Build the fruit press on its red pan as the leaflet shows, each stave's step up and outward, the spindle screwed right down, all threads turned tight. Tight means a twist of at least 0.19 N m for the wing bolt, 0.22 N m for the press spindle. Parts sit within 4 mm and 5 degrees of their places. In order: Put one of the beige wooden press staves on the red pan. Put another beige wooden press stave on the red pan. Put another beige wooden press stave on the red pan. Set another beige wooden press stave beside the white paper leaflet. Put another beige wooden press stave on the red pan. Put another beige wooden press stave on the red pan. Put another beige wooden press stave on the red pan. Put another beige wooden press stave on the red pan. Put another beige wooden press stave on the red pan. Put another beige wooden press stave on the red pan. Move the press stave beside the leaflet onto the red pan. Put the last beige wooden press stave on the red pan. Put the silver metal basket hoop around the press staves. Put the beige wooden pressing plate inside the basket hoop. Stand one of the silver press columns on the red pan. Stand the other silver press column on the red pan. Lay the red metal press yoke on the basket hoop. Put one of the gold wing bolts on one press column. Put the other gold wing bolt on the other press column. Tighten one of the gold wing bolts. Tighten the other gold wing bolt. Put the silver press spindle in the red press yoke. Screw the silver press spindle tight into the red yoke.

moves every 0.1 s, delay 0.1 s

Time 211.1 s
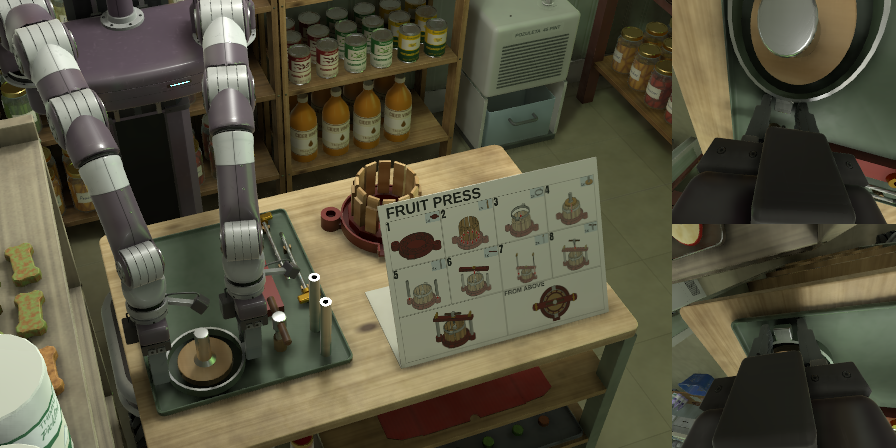C544 R418821488503598481469519593037e387729552 L457819500502598480468519593036e448730573

hold
hold
R499497502 L500498501
R499491502 L500492501
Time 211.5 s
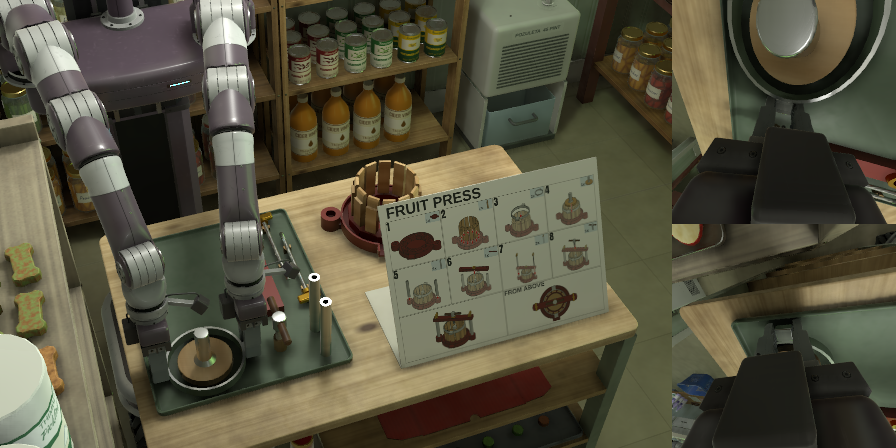C544 R418821488502598482468518593025e387729552 L457819501502598481468519593025e448730573

R499484502 L500484501
R500477501499501499500 L500477502
R499473501 L500472502
R499464502 L499464502
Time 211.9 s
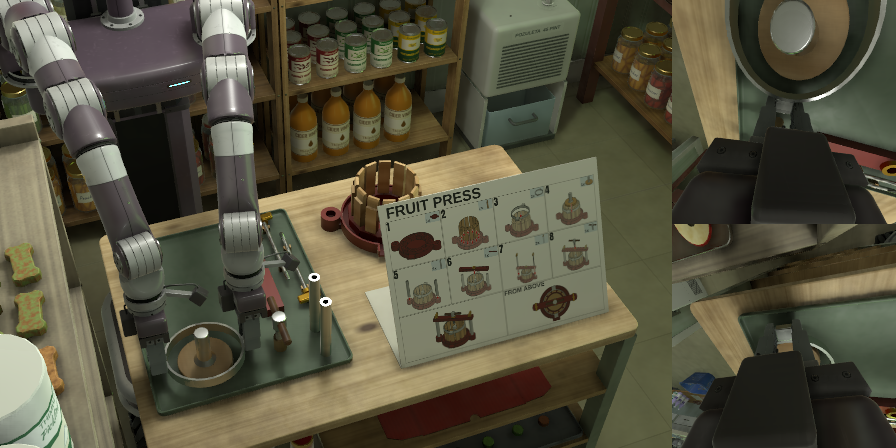C544 R418814488503598481469519593024e387723552 L457812500502598480468520593024e448725573

R499458503500500500500 L499459503500499501500
R502459506500498501500 L501460510500497501500
R505467511501494501500 L502468519501493502500
R511477520502488502500 L504480535502487503500
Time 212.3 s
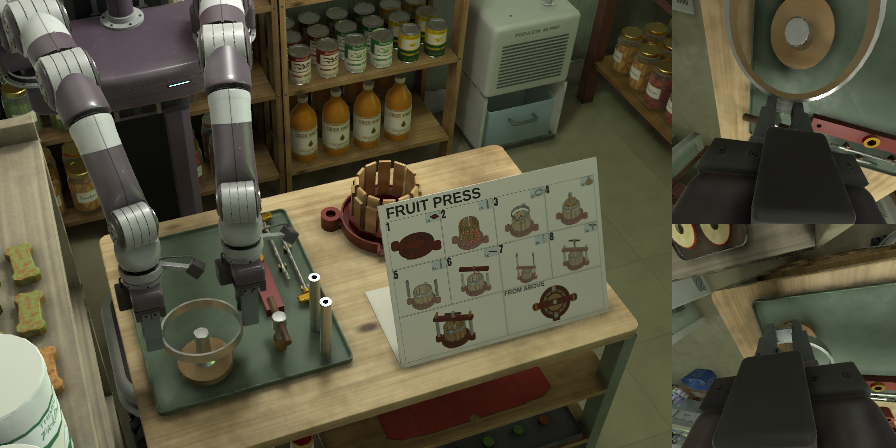C544 R419798489503598481466519592024e387709554 L457797503502598480465520592024e448710575

R517486528502482503500 L505489551502482504500
R521490535502478504500 L503493562503477505500
R523491539503476504500 L501492568504474505500
R523491540503475504500 L498491567504474505500
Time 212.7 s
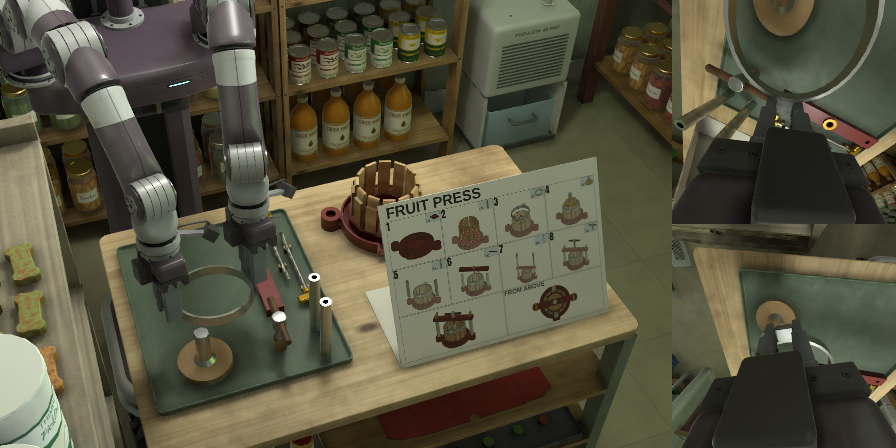C544 R426792501502599485440513579024e390700559 L459793525501598483440515579024e450691584

R523491539503474503500 L494491565504474505500
R523491539503474503500 L492490561504473505500
R524491539503474503500 L490489558504473504500
R524491539503474502500 L488488555504473503500
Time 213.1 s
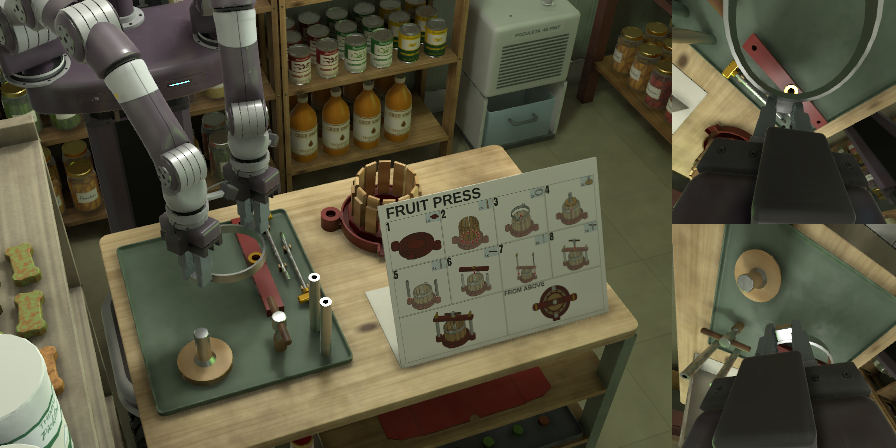C544 R437789517501599490414506550024e396694566 L458790552501599487414507550024e450677596

R523491539503475502500 L487488551504474503500
R522492538503475502500 L486487546504474503500
R521492536503477501500 L486487540504475503500
R516493528503482501500 L488490530503481502500
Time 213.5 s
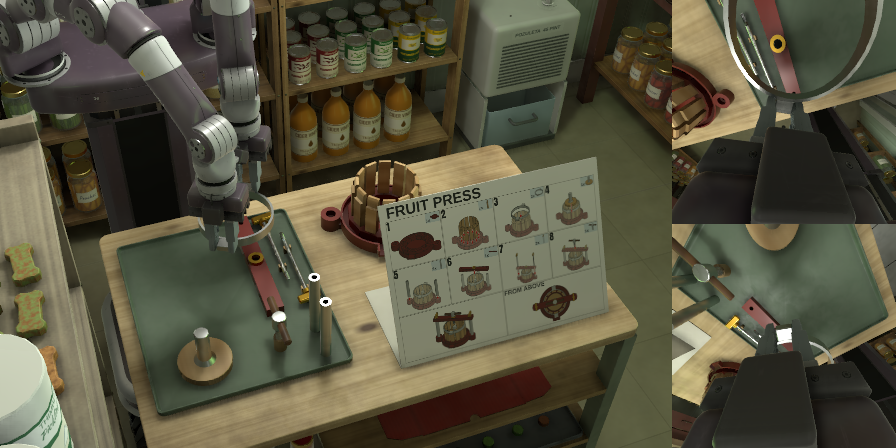C544 R447785533500600494401501514024e401691574 L453785573501600492401502513024e447667608

R510495519502488500500 L491493518502487501500
R505497509501494500500 L495496508501493501500
hold
hold
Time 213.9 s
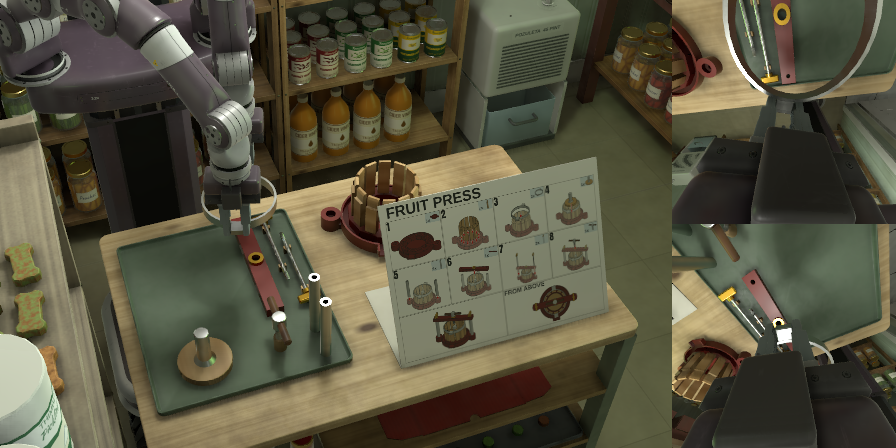C544 R451784540500600497400499497024e404690578 L450783581500600495400500497023e445663613

hold
hold
B500506500
B500516500
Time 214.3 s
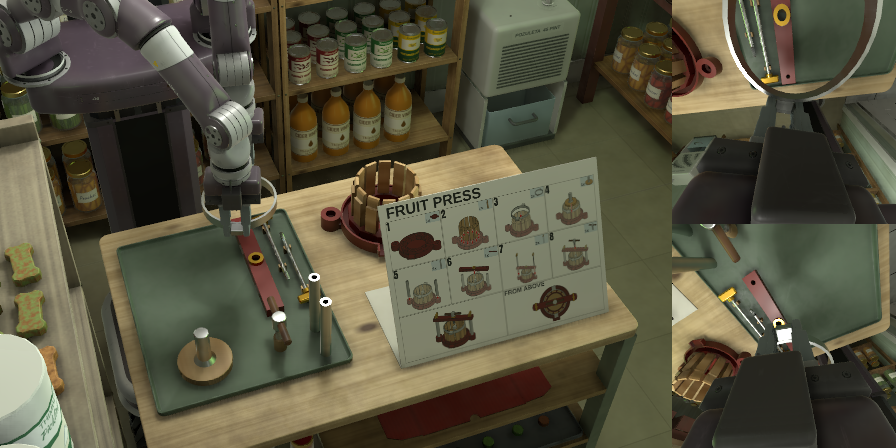C544 R452784539500600497400500498024e404690578 L450783580500600495400500497023e445663613

R501499502 L501499501 B500527500
R504499503500501500500 B499537500
B499546500
B499554500
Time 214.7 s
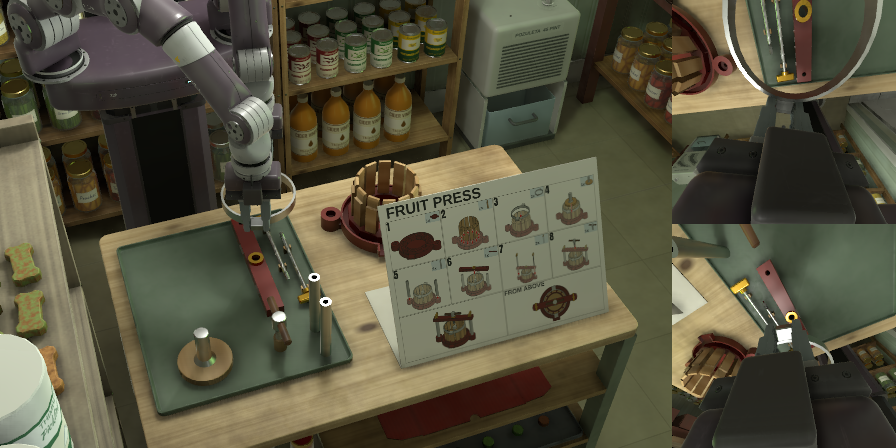C544 R463784543500600497400500498024e414690581 L462783584500600495400500498023e455663617

B500560501
B500563501
B499564500
B499564500
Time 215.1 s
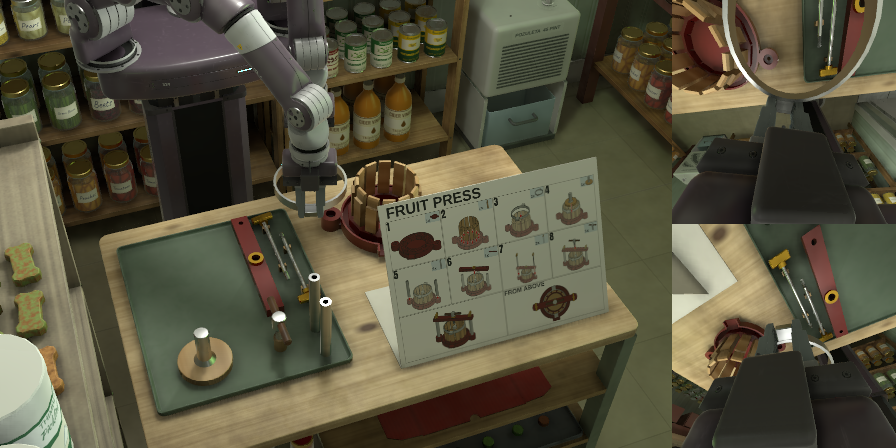C544 R488784552500600497400500498024e437690589 L487783593500600495400500497023e478663625

B499563500
B499558501
B499551501
B500543500
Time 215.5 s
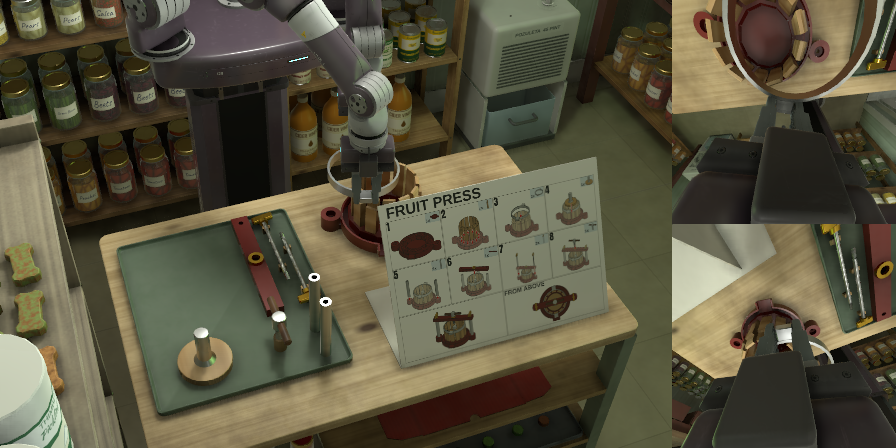C544 R513784561500600496400500497024e462689599 L512783602500600495400500497023e503663634

B500533500
B500523500
B500512500
hold
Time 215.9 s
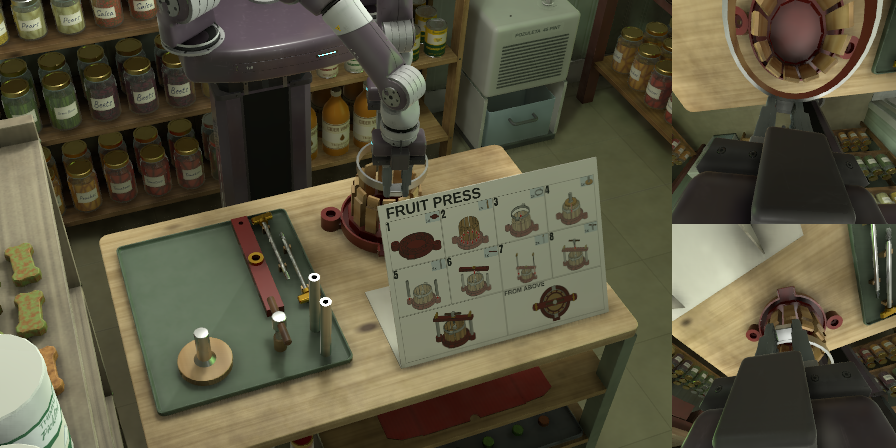C544 R525784565500600497400500498024e476689603 L524783606500600495400500497023e517663639

hold
hold
hold
hold
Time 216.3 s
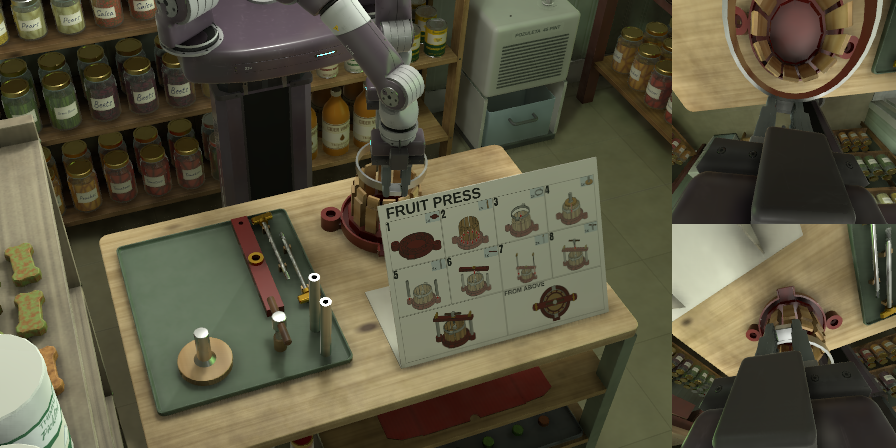C544 R524784565500600497400500498024e477689604 L523783606500600495400500497023e518663639

R496501499500500500500 L497502499500500500500
R491505497 L492505498
R491509498 L492509498500500500500
R495511499 L496512500
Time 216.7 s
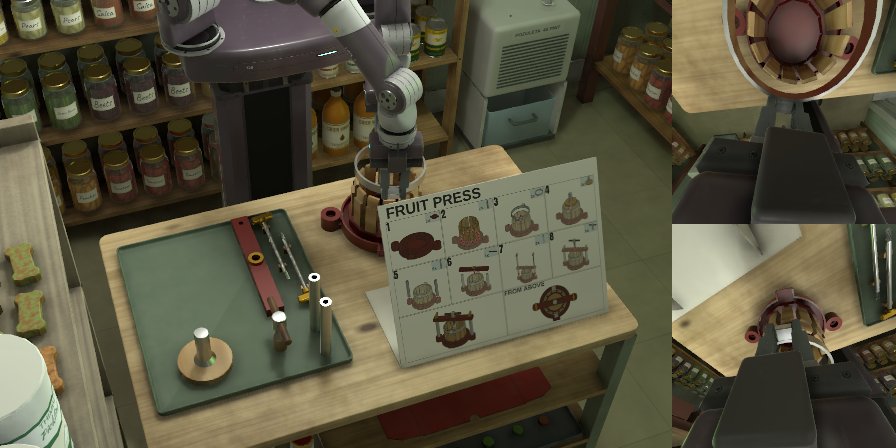C544 R523786565500600497400500498024e477690603 L522785606500600495400500498023e518664638

R499512501 L499513501
R500513502 L500513502
R500512501 L500513502
R499512501 L499513501
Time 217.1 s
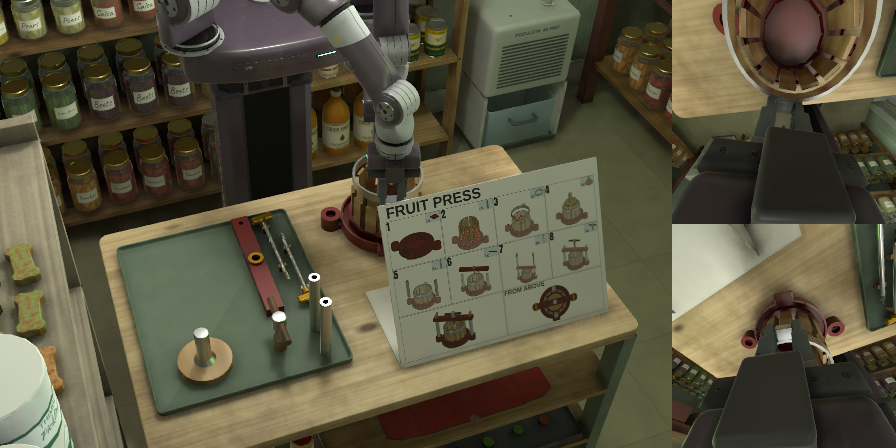C544 R523792564500600497400500498024e478693602 L522791605499600495400499498023e518668634

R498511501 L499512501
R498510501 L499510501
R499505501 L499505502
R499501501500500500512 L499501502500500500512
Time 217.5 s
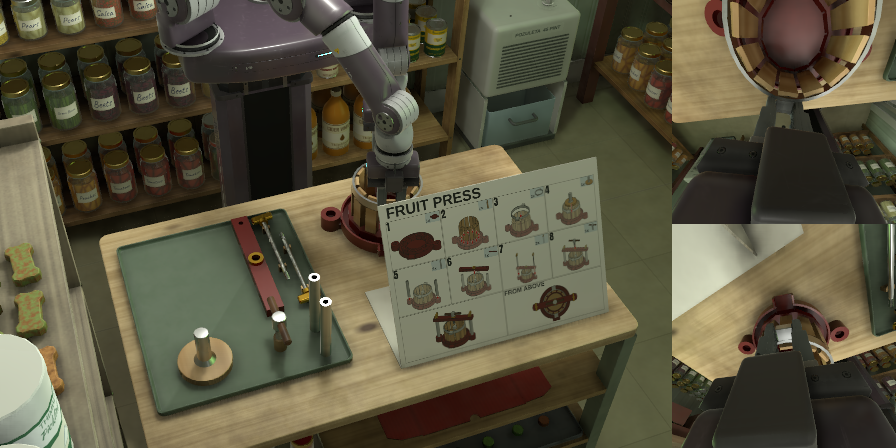C544 R523797564500600497400500498024e479697601 L522796605500600495400500498023e519672630

hold
hold
L500499500
R499498500
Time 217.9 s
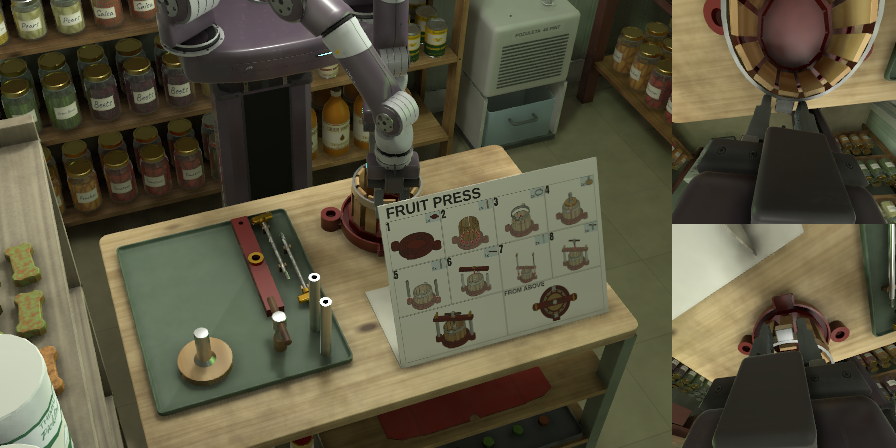C544 R523797564500600497400500498036e479697601 L522796606499600495400499498035e519673630

R499492501 L499495500
R498484500499500500508 L499489501
R495480498 L499483502
R490481494 L501479504500498500500
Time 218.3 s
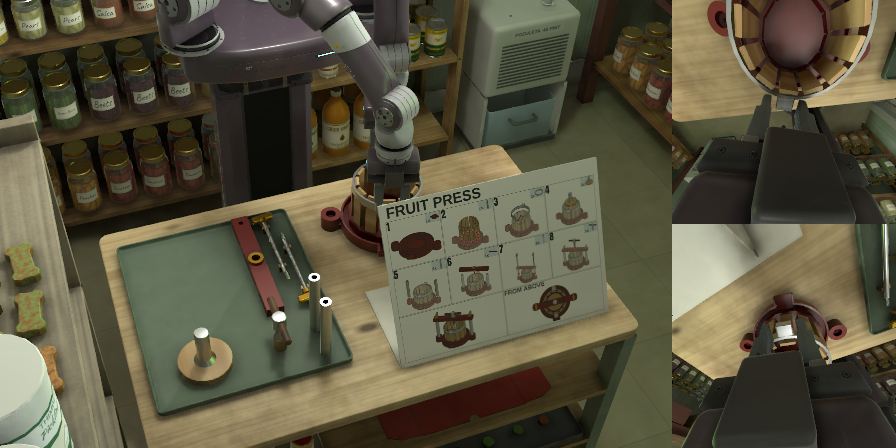C544 R522793564500600496400500498044e478695602 L522793606499600495400499498035e519671631

R479488485498500500500 L507480507500495500500
R469496475497499500500 L513483511501492500500
R460501467496499500500 L520485517501487500500
R453503461496499500500 L527485522501483500500
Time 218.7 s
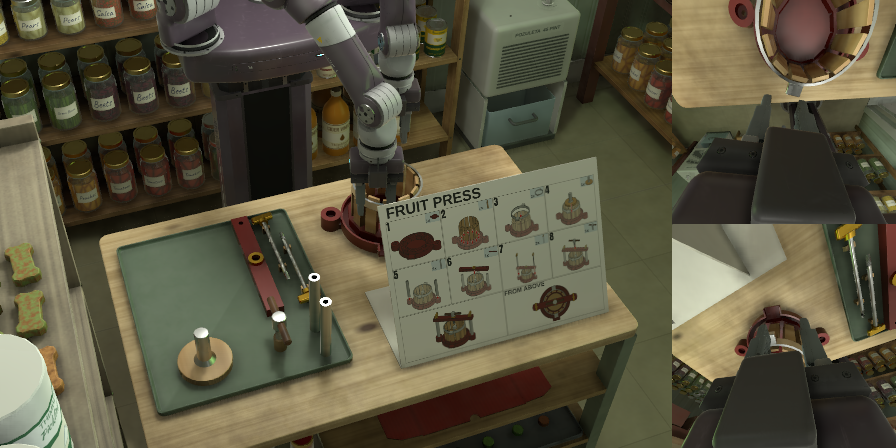C544 R513789556500600493400500497044e473690600 L526785609500600495401499489035e520665638

R450503459495499500500 L532484527501481501500
R449502459495499500500 L534483530502479501500
R449502459495499500500 L535483530502478500500
R448503458494499500500 L536482530502478499500
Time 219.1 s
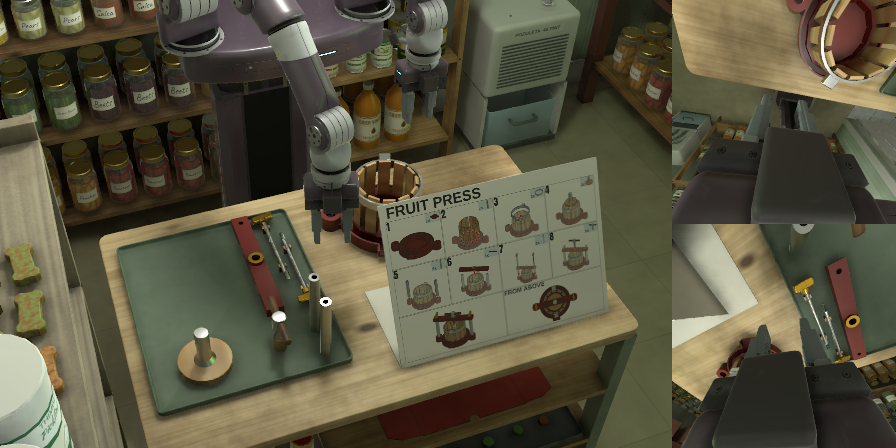C544 R492791538501599487400501495044e462688592 L540779620499600496408497461035e526659648

R449503458494499500500 L536483530502478499500
R449503458494499500500e484505489 L536483531502478500500e510490518
R449503458494499500500e472512482 L536483531502478500500e510491517
R449503457495498500500 L536483530502479499500
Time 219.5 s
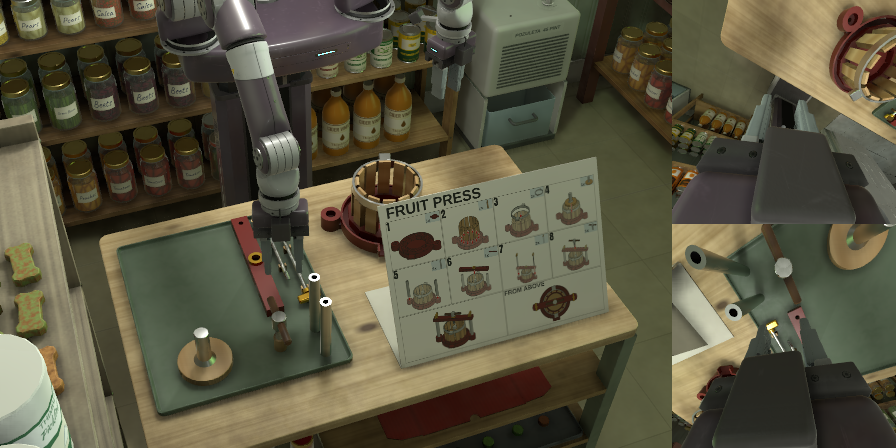C544 R470792521502598480400501494044e450691584 L556771632499600497425497433035e530655658

R449503457495498500500 L535483529502479499500
R450502458494499500500 L533484527502480499500
R455502462494499500500 L528487524502483499500
R462501468495499501500 L523489520502487499500
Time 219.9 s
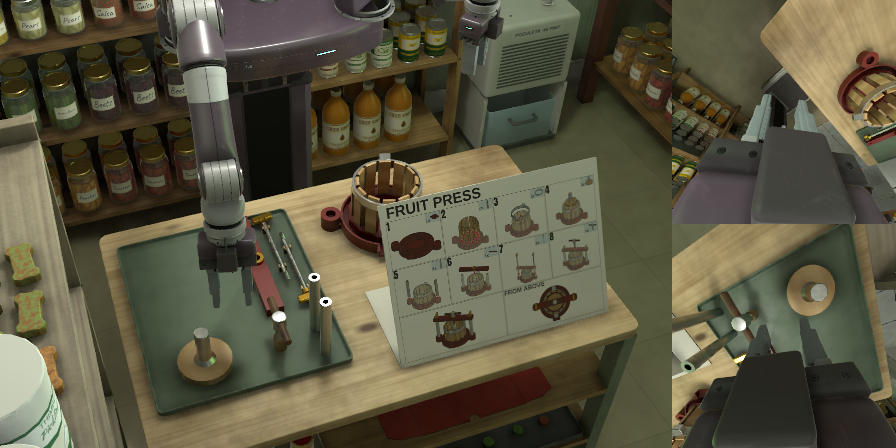C544 R449794503503596473400501491044e437698576 L570765644500600498448499415035e533652665

R472500477 L516492514502491500500
R482500485498500500500 L511495509501494500500
R491500493498500500500 L506498505
hold
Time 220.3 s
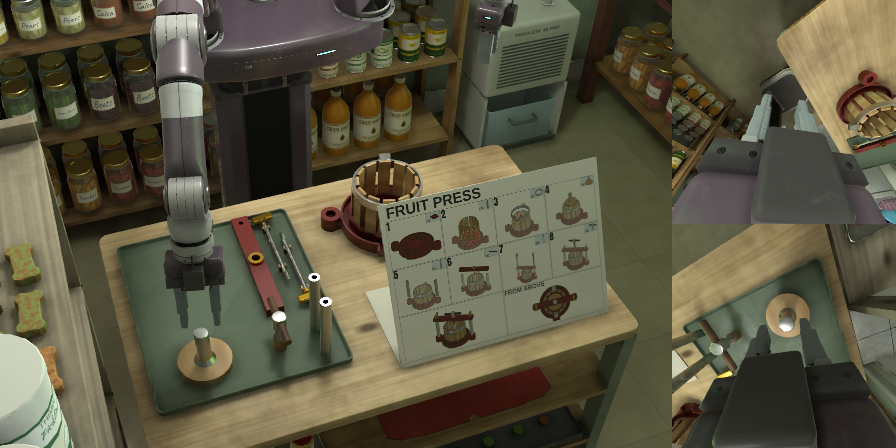C544 R438795494503595470400500490044e430704572 L576762648500600500459500409035e535652667

R500499501
hold
hold
hold
hold
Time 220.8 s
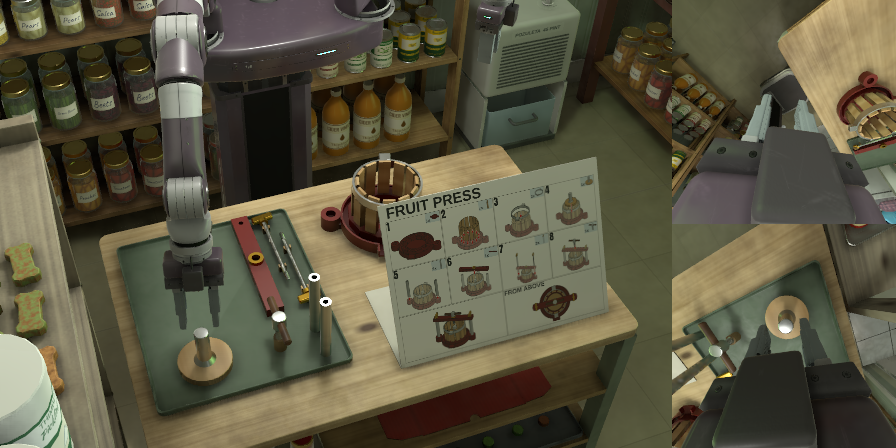C544 R438795494503595469400500490044e430704572 L577762649500600500459500409035e535652667

R499505500
R499511500
R499514500
R499515500
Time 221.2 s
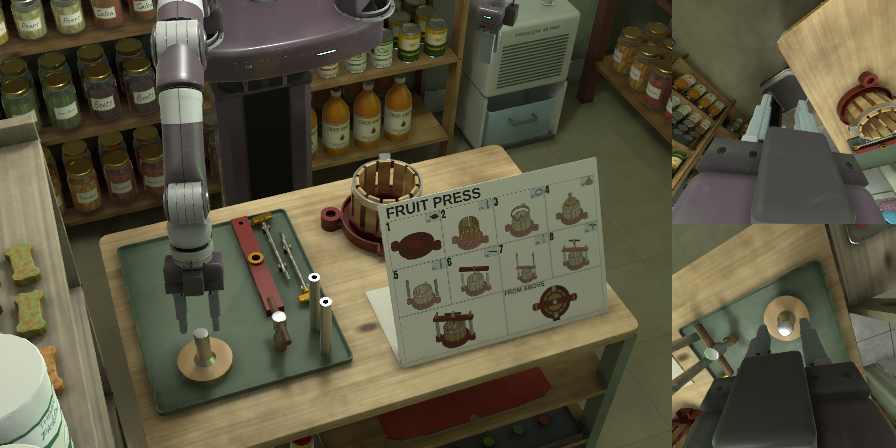C544 R438798494503595470400500490044e430707571 L577762649500600500459500409035e535652667

R499515500
R499515501
R499513501
R500511501
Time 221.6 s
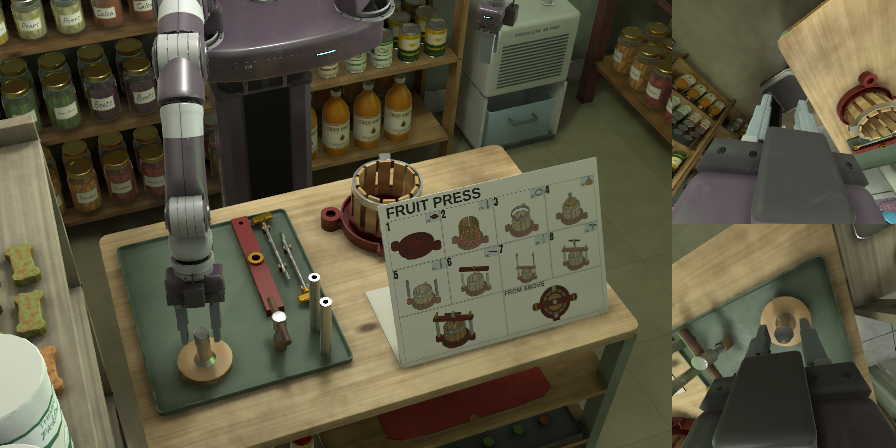C544 R438805493503595470400500490044e430712570 L577762648500600500459500409035e535652667

R500506501
R500501500500501499460
R499499501500501499460
R499499501500500500460
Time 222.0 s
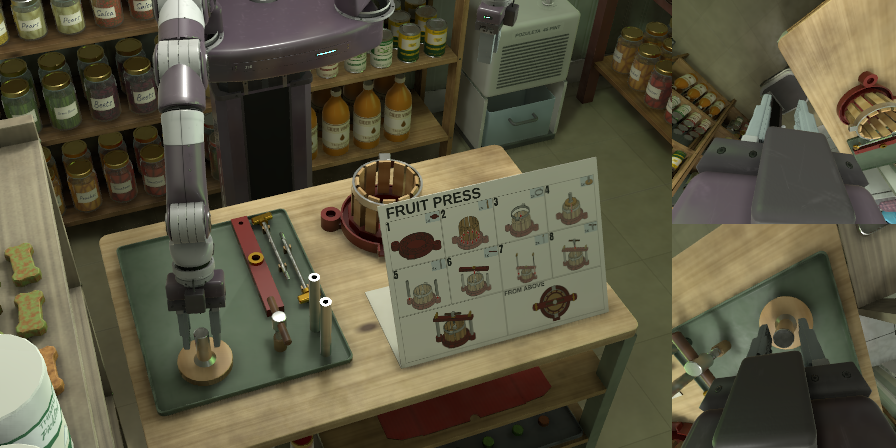C544 R438808493503595470400500491026e430715570 L577762648500600500459500409035e535652667

hold
R499498501 L499499503500499500500
R499491501 L497499508500496500500
R500482501 L496499516500493500500
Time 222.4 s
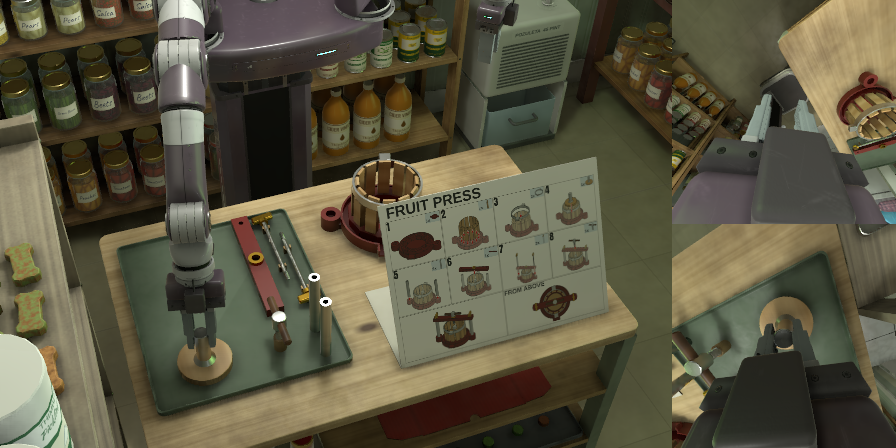C544 R438807493503595470400500491025e430715570 L577762649500600500460500408035e535652667

R500468502 L493499529500488500500
R501460504 L490499542500482500500
R506461509500498500500 L487499553500477500500
R513468516500496500500 L485499558501475500500
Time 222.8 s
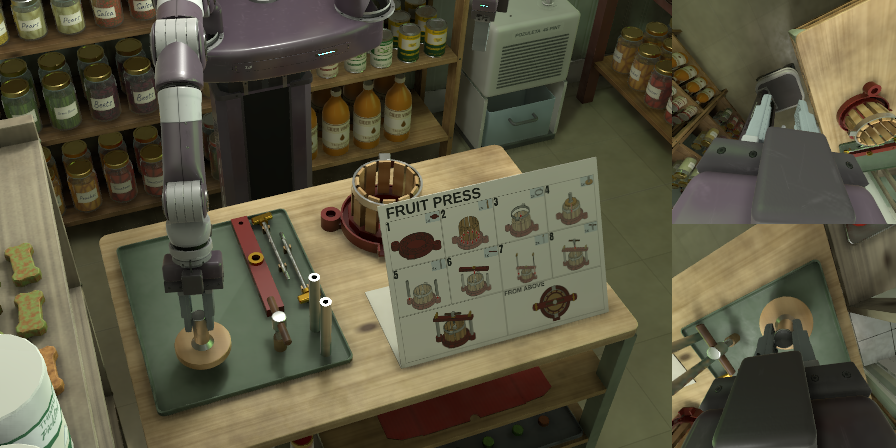C544 R438794494503595469400500491025e430705571 L574762663500600499480499402035e532651672

R522475526501493500500 L486500555501476500500
R531480535501490501500 L489500547501479500500
R536483541501488501500 L492500534501485500500
R539483544502487500500 L495499523501491500500
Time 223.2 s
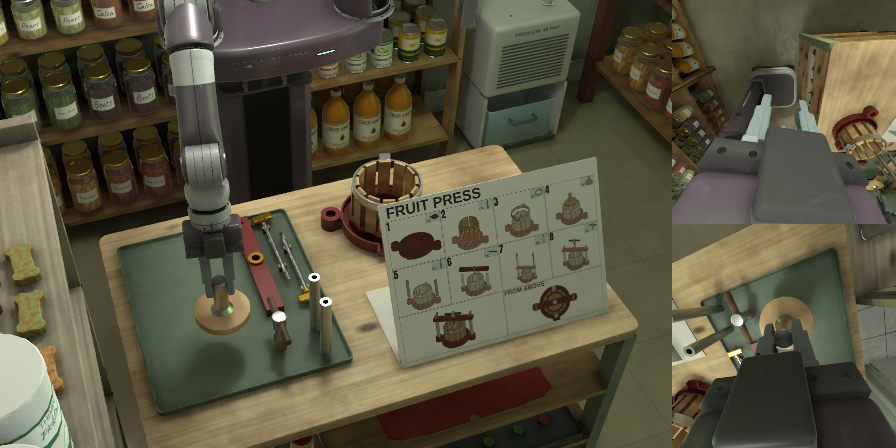C544 R449785505506595470402499479025e434691578 L568762684501600499513499401035e527650679

R539484545502487500500 L497499512501495501500
R539486545502487500500
R539487546501487500500 L500500502501500500500
R540487546501487500500
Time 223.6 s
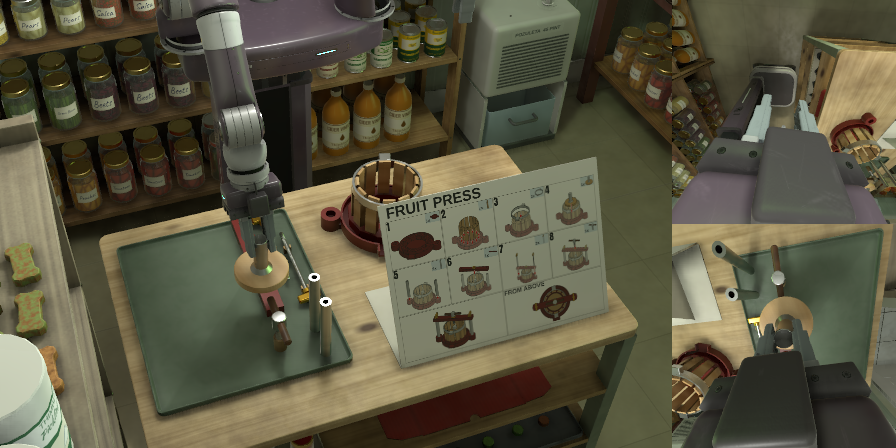C544 R466778524511596474408499461025e441679588 L568762688500600500519500402035e526649680

R540489546501487500500 L499499501
R540490546501487499500
R540491546501487499500 L499499501
R539492545501486499500
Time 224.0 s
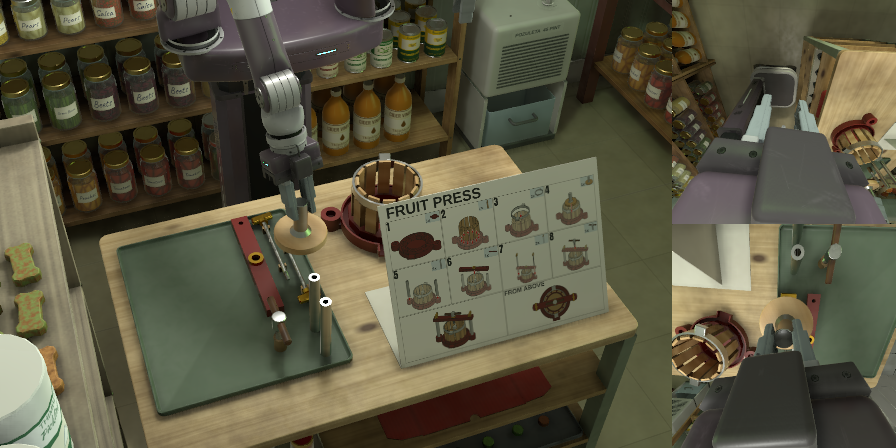C544 R483774543515596476417500445025e448671600 L568762688500600500519500402035e526649680

R540493546500486499500
R540493546500487499500
R540495546500487499500
R540497546500486499500
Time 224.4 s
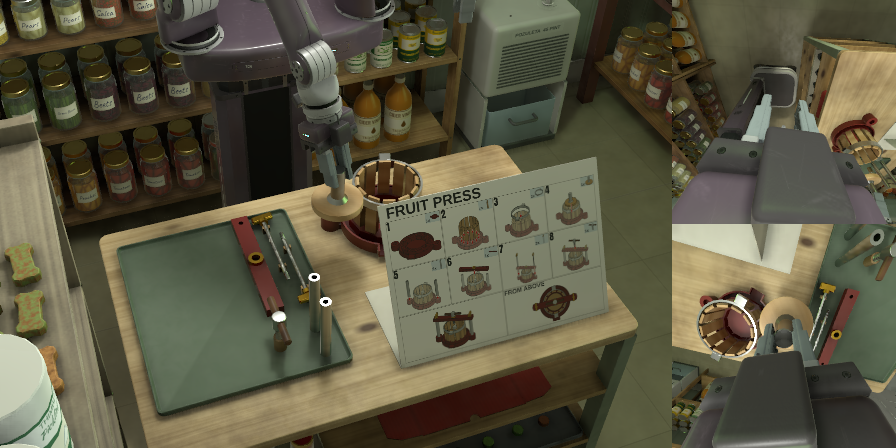C544 R500772562520596480429500430025e454667610 L568762688500600500519500402035e526649680

R540498545500486499500
R538500543500487499500
R532502536500490498500
R524505526500492498500
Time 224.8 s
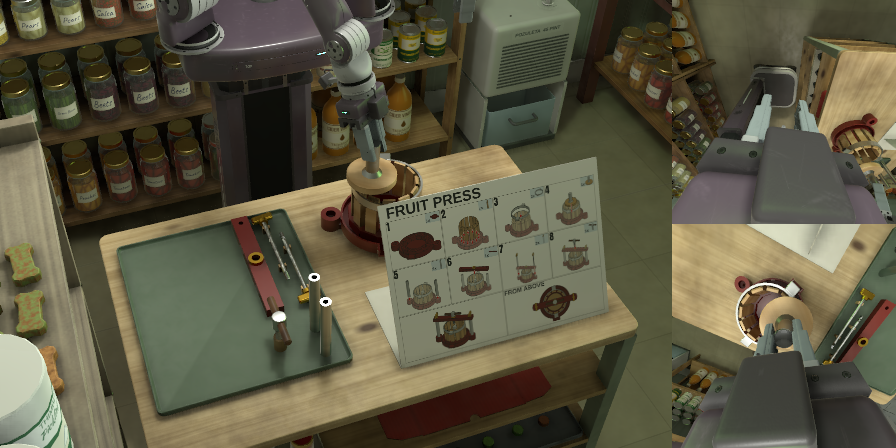C544 R517772580524595483443500418025e461667618 L568762688500600500519500402035e526649680

R515507514500495499500
R507509505
R502506500
hold
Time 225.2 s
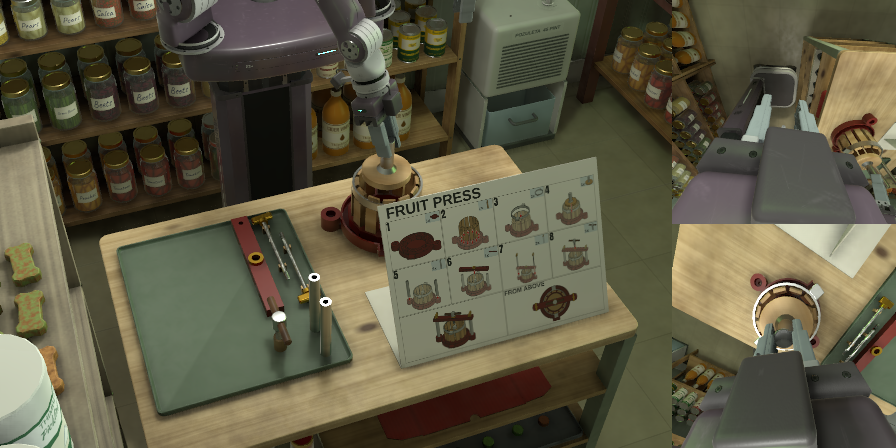C544 R523775585526595484448500415025e466670620 L568762688500600500519500402035e526649680

R499499500
hold
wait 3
R498499499 L498499499
hold
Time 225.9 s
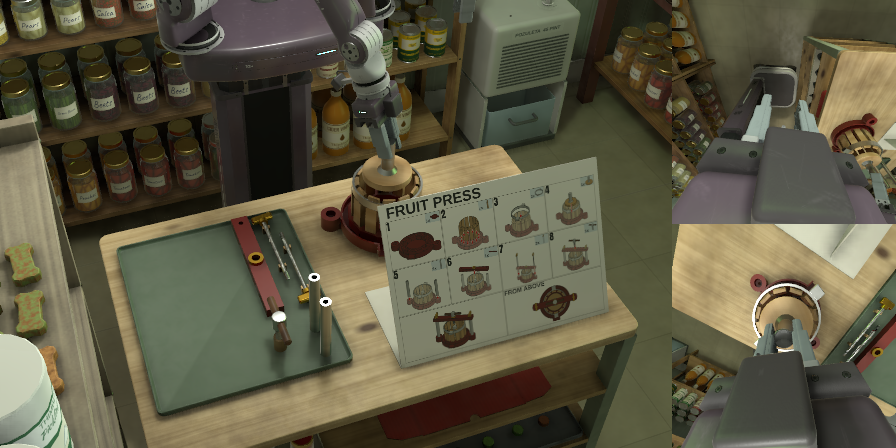C544 R523775585526595484448500415025e466670619 L568762688500600500519500402035e526649680

hold
hold
R499505500
R500513500499500499500
R500521500
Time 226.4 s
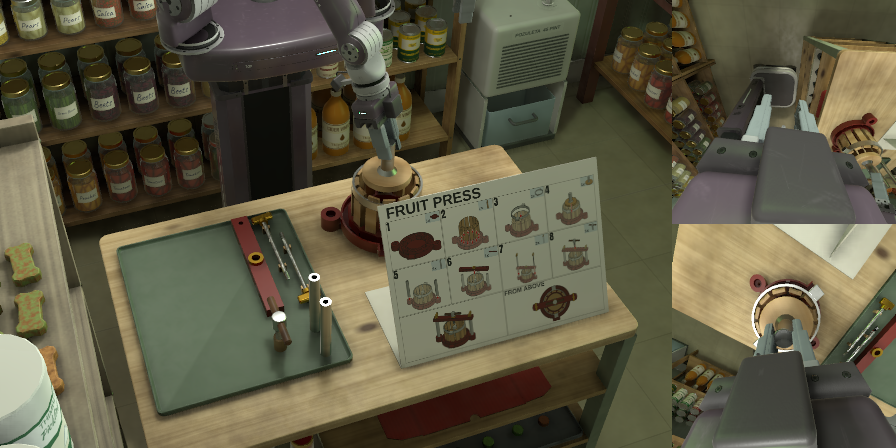C544 R523776584526595484448500415025e466671619 L568762688500600500519500402035e526649680

R499526500
R498529500
R498529500
R498526500
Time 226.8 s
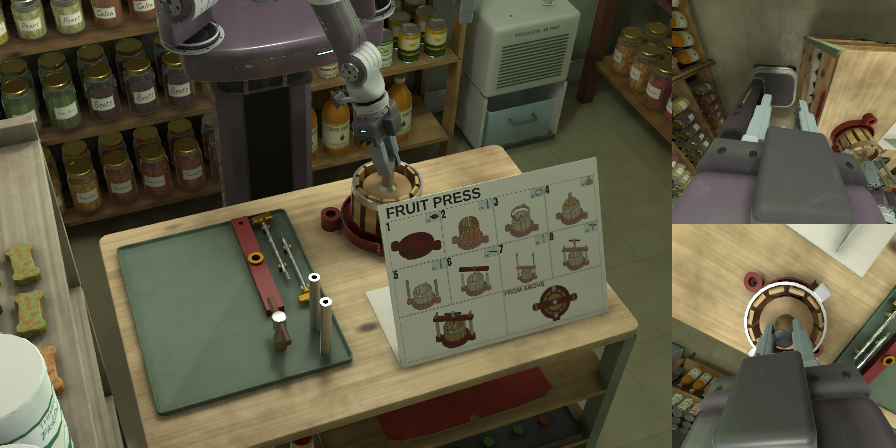C544 R523788584527595484448500415025e471678616 L568762688500600500519500402035e526649680

R499523500
R499518501
R499513501
R499510500
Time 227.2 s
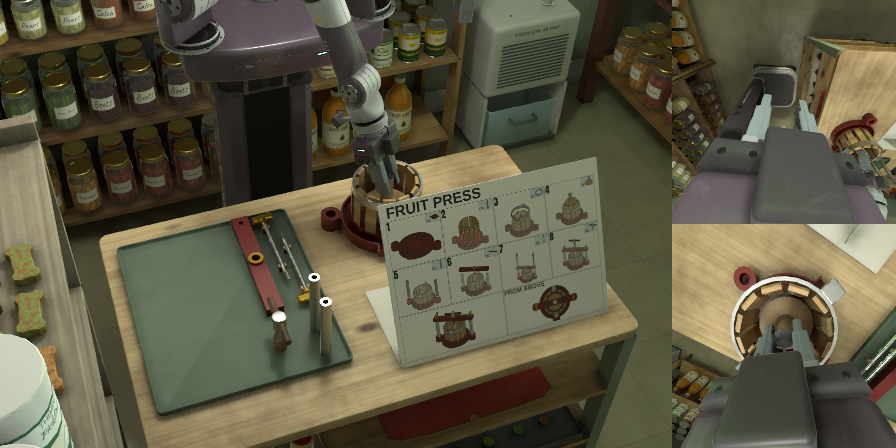C544 R523798584527595484448500415025e474685614 L568762688500600500519500402035e526649680

R498511500
R498512500
R500513498
R500506498
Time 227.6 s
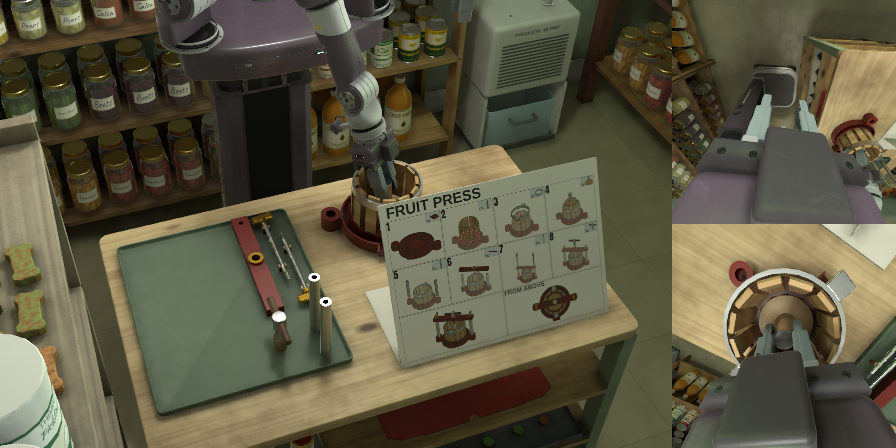C544 R523803585527595484448500415025e476689613 L567762688500600500519500402035e526649680

R499501499500500500516
hold
hold
hold
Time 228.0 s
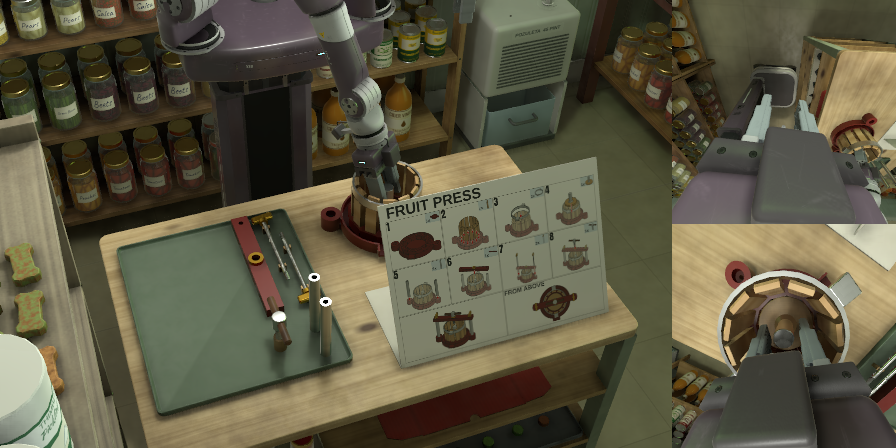C544 R523805584527595484448500414041e477690613 L568762688500600500519500402035e526649680

hold
R499493500
R499484501
R498472501
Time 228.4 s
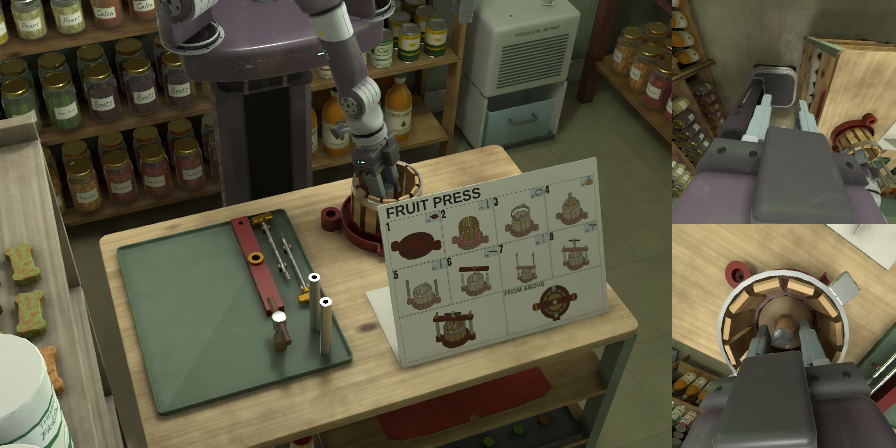C544 R523804584527595484448500415041e476689613 L568762688500600500519500402035e526649680

R498463500
R498461499
R497465496500501500500
R494476490501503501500
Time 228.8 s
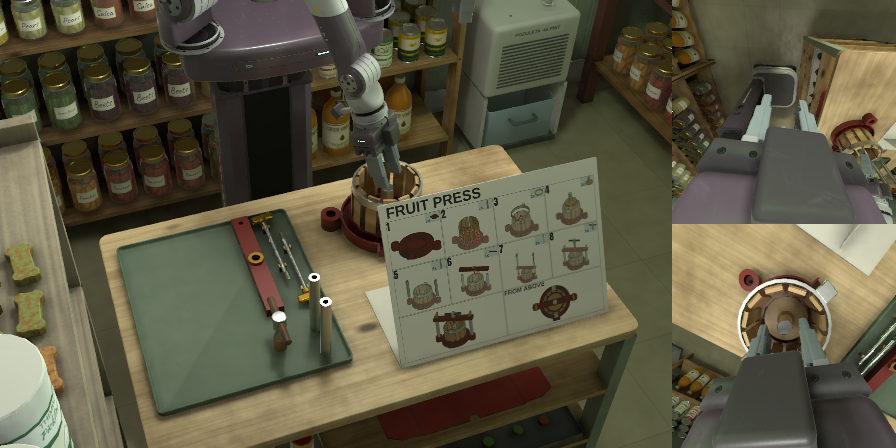C544 R523790584527595484448500414041e471679616 L568762688500600500519500402035e526649680

R490487483501504501500
R485493472502506501500
R480493462502509501500
R474493453502511502500
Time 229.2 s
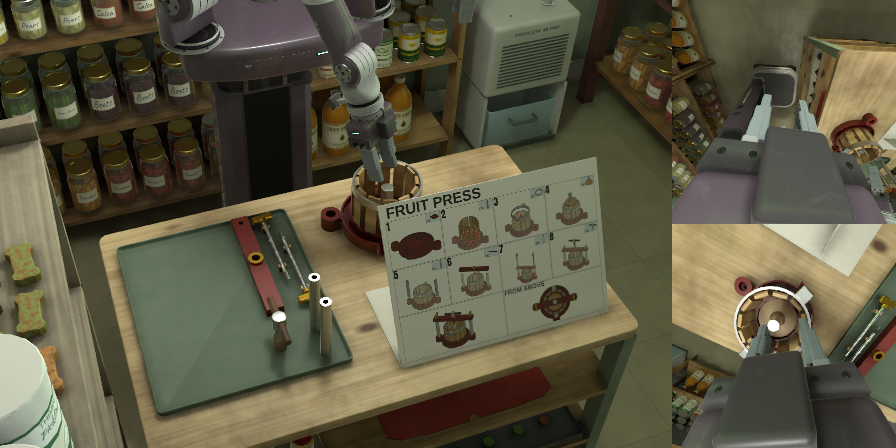C544 R519783577525595484443501418041e467675613 L568762688500600500519500402035e526649680

R471493447502513502496
R470492444502514502500
R470492444501514502500
R469492444501514502500
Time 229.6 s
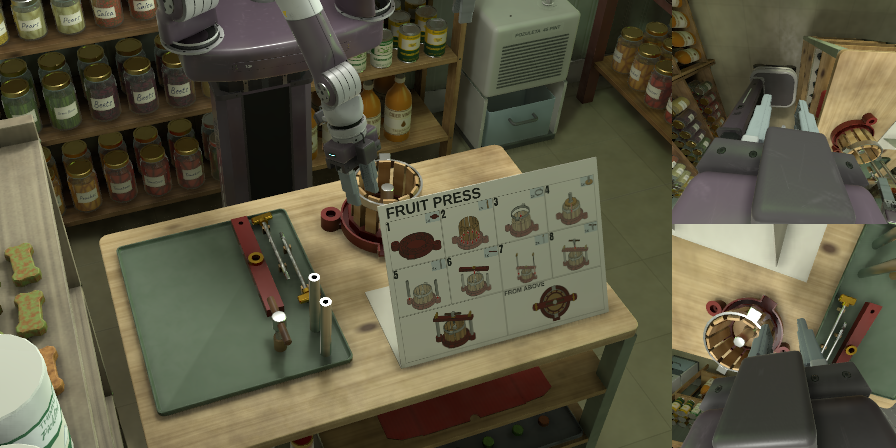C544 R508780555520597483429502429037e462677603 L568762688500600500519500402035e526649680

R469492444501514502500
R470492446500513502500
R472492448500513502500
R476493456500511502500
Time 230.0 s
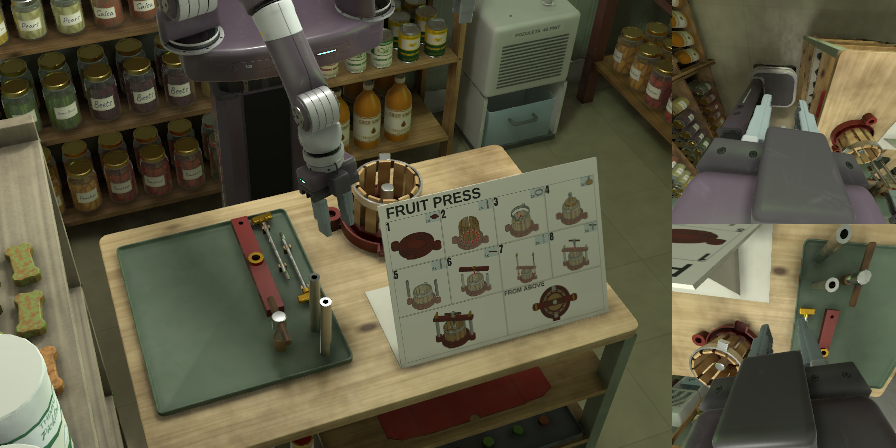C544 R495777532514597482417502445037e456682592 L568762688500600500519500402035e526649680

R482496466500508501500
R489504477499505501500
R494511485499503501500
R498515492
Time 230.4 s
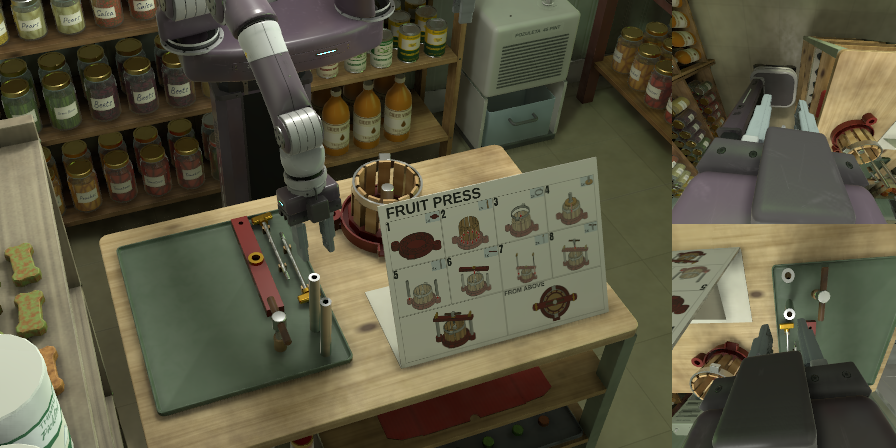C544 R487776516510598482410501456037e453689583 L568762687500600500519500402035e526649680

R500514496499501500500
R500509499
hold
hold
